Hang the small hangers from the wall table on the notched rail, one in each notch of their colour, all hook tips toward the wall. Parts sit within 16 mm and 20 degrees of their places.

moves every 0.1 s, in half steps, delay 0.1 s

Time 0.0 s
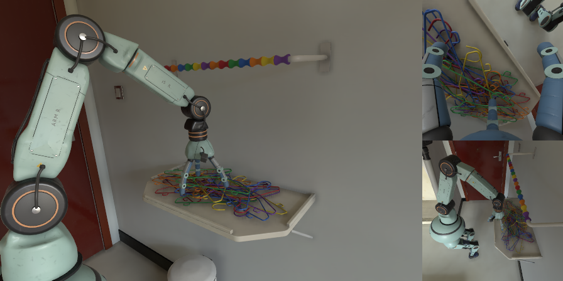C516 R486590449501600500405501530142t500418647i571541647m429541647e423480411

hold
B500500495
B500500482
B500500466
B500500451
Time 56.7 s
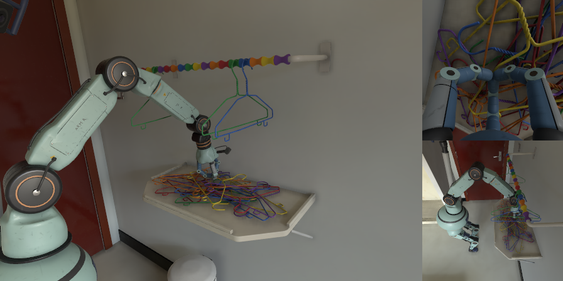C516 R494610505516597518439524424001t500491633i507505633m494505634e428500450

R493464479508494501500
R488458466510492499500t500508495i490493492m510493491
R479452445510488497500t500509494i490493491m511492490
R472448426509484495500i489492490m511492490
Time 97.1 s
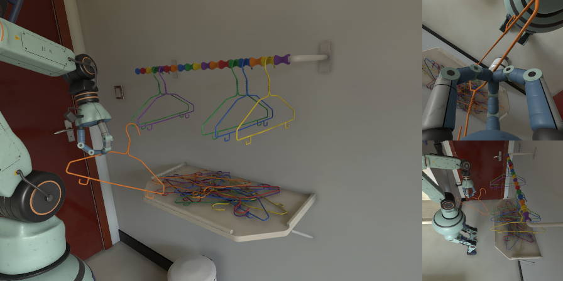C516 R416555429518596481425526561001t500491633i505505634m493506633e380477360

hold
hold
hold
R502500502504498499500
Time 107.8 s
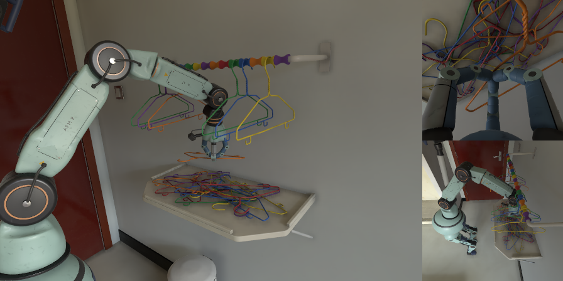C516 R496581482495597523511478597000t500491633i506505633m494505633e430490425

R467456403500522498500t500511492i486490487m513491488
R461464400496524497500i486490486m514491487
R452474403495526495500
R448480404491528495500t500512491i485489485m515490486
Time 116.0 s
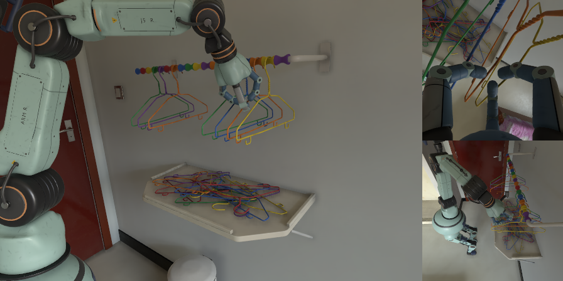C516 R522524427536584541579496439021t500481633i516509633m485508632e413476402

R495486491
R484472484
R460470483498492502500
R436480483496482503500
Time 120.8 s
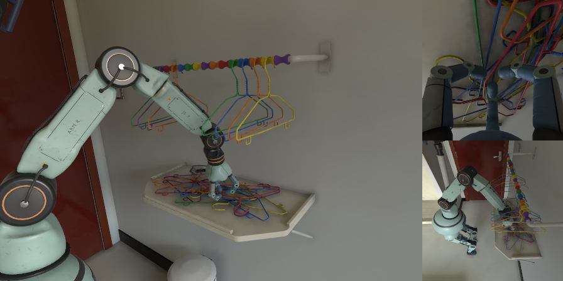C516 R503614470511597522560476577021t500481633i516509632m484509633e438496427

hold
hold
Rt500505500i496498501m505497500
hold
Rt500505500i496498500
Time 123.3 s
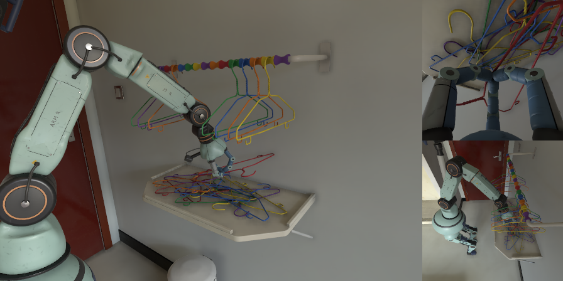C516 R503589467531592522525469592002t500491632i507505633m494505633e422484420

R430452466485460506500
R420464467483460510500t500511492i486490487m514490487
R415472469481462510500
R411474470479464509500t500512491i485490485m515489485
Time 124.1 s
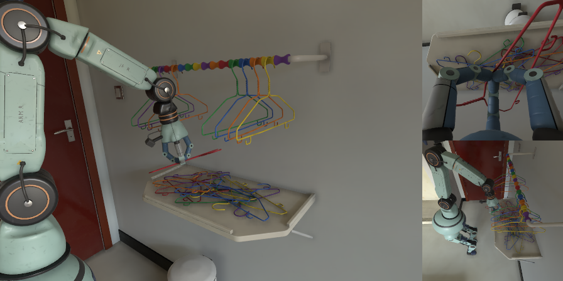C516 R467573453516598508471497596000t500491632i506505633m494505633e396473405

R419478473486474502500t500515489i483488482m518488482
R435484475490480503500
R450488481494486503500t500515488i482487480m519487480
R471492488496492501500
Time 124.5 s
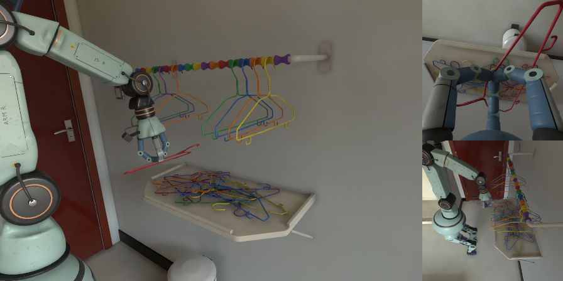C516 R451569447515599501455506589000t500491632i506506633m495506633e385471394

Rt500516487i481487479m519486479
R498500500
R500500500500500502500
hold
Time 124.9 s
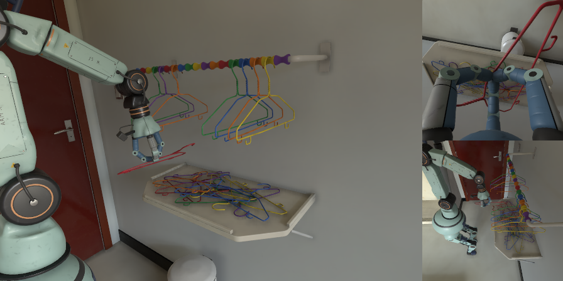C516 R448569446514599500452507588000t500492632i506506633m495506633e382471392

hold
R488496500498498500500t500513490i484489484m516488484
R474494501498494502500t500510493i488491488m512491488
R460490499498492502500t500508495i491493491m509492491
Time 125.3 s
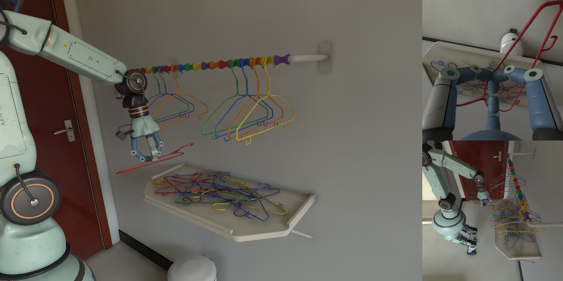C516 R447568446514599499451507587000t500491632i506506633m495506633e382471391

R448486493497488504500t500506496i493494493m507493493
R439482486503482510500t500505497i495495494m506494494
R434480477510478515500t500504497i496495495m505495495
R434478477514478516500t500504498i496496496m504495496
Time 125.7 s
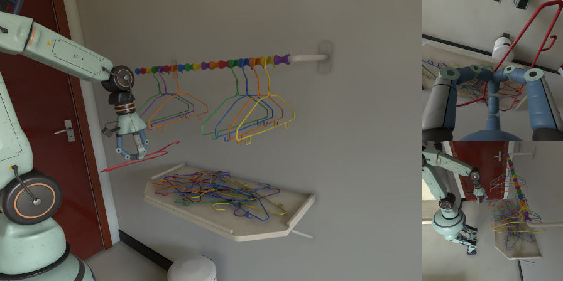C516 R435565444509600502442504581000t500491632i506506633m495506633e377472383

R436478479516478516500t500503498i497496496
R440480482514478516500i497496497m503496497
R446482485510480513500t500503499
R455484488509484511500i497497497
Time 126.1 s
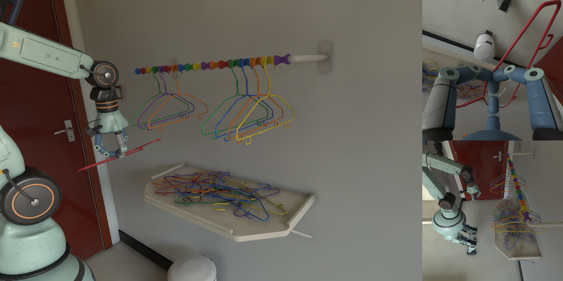C516 R421560440497599513429489570001t500491632i506505633m494505633e365475373

R463486493507488509500m502497497
R471490494505490507500i497497497
R478494495503492504500
R488496498
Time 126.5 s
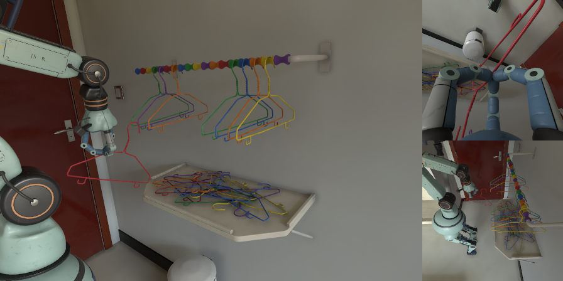C516 R413558438490598517424482562001t500491632i507506633m494506633e360478368

R496498499502500502500
hold
hold
R503500504503500496500t500504498i496496496m505495496
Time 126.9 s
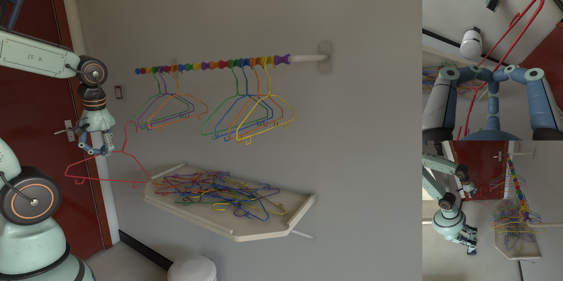C516 R412557438489598518424480562002t500491632i507506633m494506633e358478367

R505498507505500493500t500509494i489492490m511492490
R505498511508500487500t500514489i482488482m518488482
R506500515510502483500t500516487i480487478m520486478
R511500520513502480500m520486479
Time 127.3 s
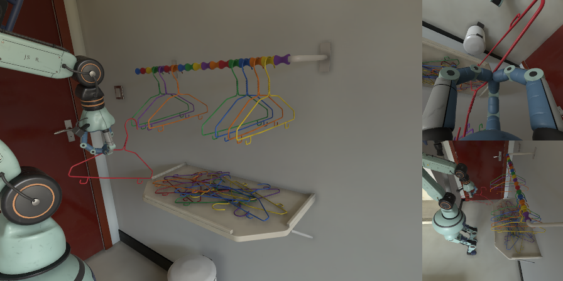C516 R413557440496597522423483561000t500492632i506506633m494506632e358479364

R515498522513502476500
R518496529516502472500
R522494535518502472500
R530488548517502476500
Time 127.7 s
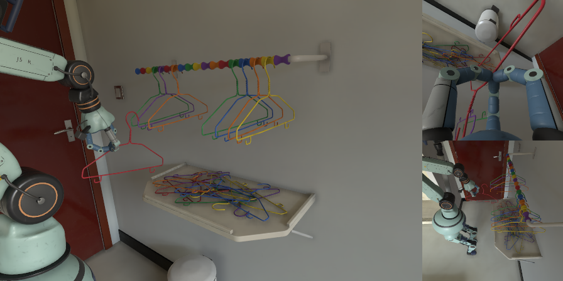C516 R417557446514593533421491561000t500492632i506506633m495506632e362481355

R540482560513502480500
R550472567508502487500
R550460565
R547446559
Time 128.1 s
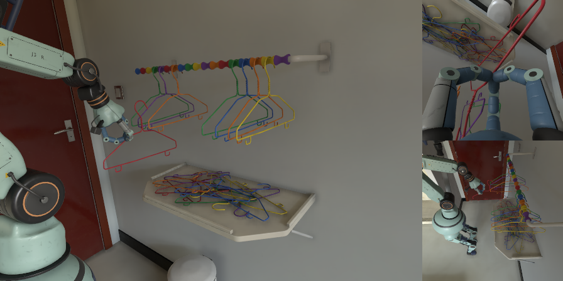C516 R426551460525588539421495561000t500492632i506506633m495506632e370478358

R542434550
R537424541
R530420534
R524418531
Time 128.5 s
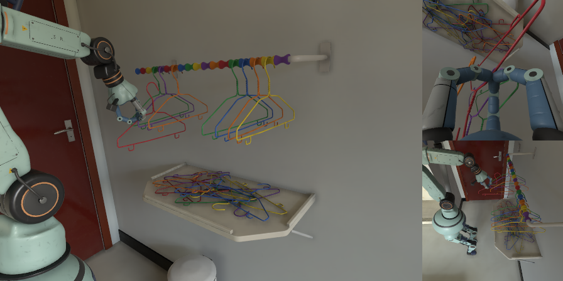C516 R435536470525588539421495561000t500492632i506506633m495506632e374474370

R522420529
R524428529
R526440532
R529462536
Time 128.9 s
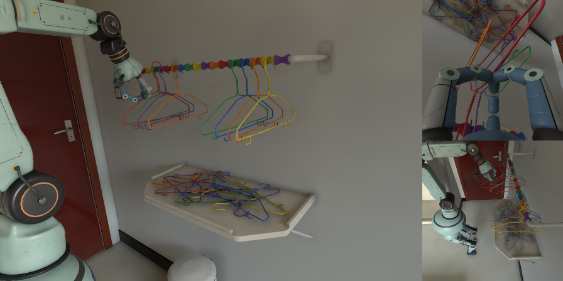C516 R440519477526588540421496561000t500492632i506506633m495506632e378472377

R533484541
R529506536
R522522529
R515528520
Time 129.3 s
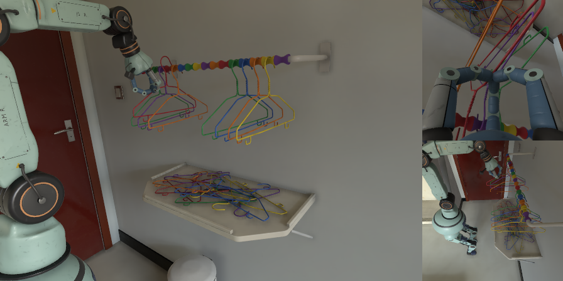C516 R447517485526588539421495561000t500492632i506506633m495506632e383471387

R510528513
R507524507
R504520503
R502514500
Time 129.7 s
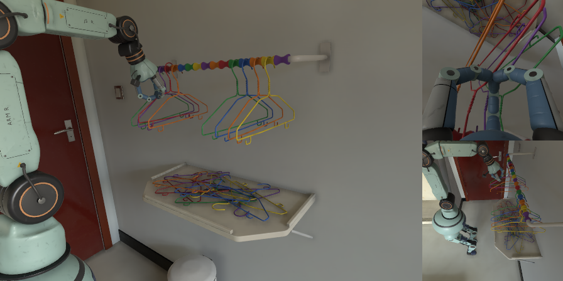C516 R449523487526588540421495561000t500492632i506506633m495506632e385471390

R500510500
R500506500
hold
hold
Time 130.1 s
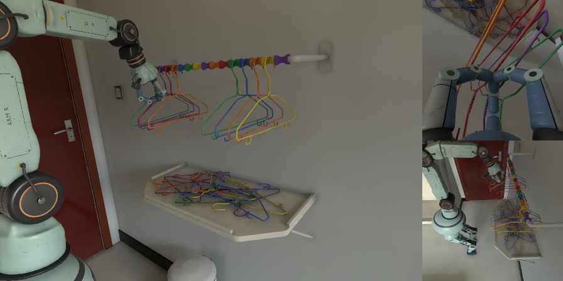C516 R449525487526588540421495561000t500492632i506506633m495506632e385471390

R500500502t500514489i483488482m517488482
Rt500505495i493494491m507493491
R498502502t500494500i506501498m494501498
R498502502t500490501i511504500m489504500
Rt500489502m488505501
R500500502t500493501m492504502
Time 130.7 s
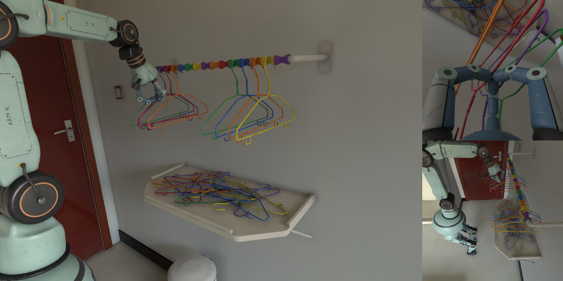C516 R449525488526588540421496561008t500487631i510506631m491506630e386471390

Rt500498500m497501501
R498500502
R495486495t500501500
R492472485500502502500
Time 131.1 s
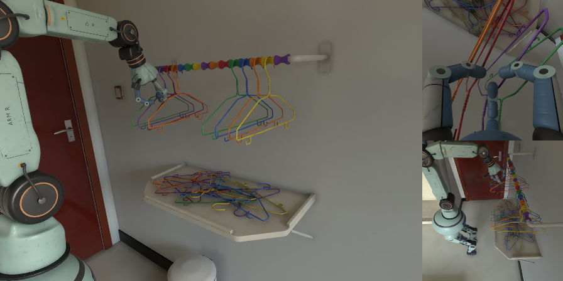C516 R449525488526588540421496561023t500480632i516510632m483510632e386471390

R490470466499510504500
R495480449499522508500
R501508432498536512500
R506538424496546516500
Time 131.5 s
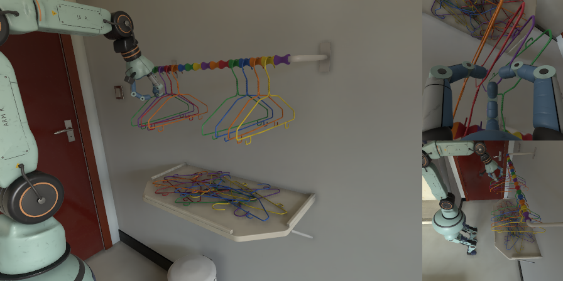C516 R447520481526589537427493568022t500481633i516510633m483509632e383471386

R504556424496550518500
R500566427496552518500
R493576430496550516500
R488584438494546515500
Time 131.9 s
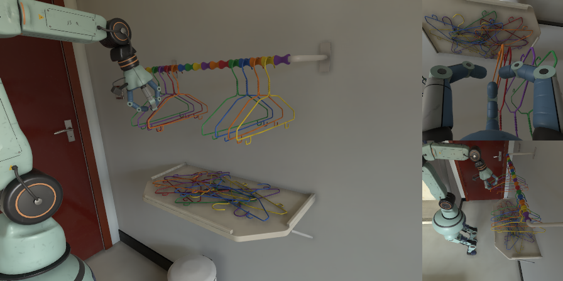C516 R448531464526593526457487590022t500481633i516510633m483509632e376472381

R481592447492540515500
R475596460492532515500
R473592472492526515500
R474582484492520513500
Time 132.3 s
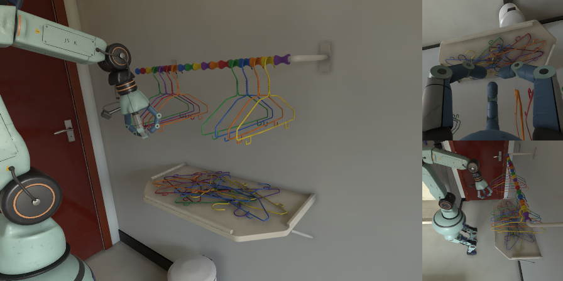C516 R443551452522597515488488599022t500481633i516510633m483509632e374473380

R482560496495514509500
R490540503495510507500
R494520503497506506500
hold
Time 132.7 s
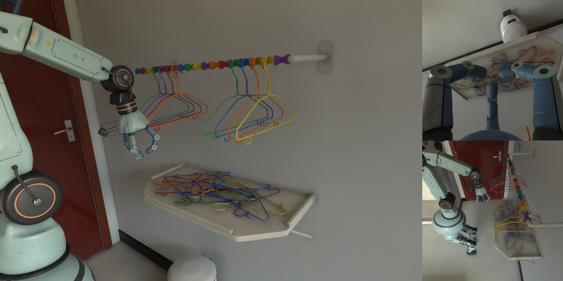C516 R439565450515599508501492600022t500481633i516510633m483509632e378472384

R500500498
hold
hold
hold
